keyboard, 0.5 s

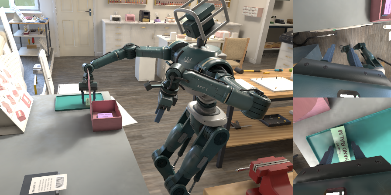R -330 663 1447, 3 98 -18, -98 -1 -21, 55. L 71 473 925, -24 95 20, 7 -19 98, 44. Base. Camera 688, 2 39 92, 100 -5 0

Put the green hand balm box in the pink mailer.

R> f6 s1
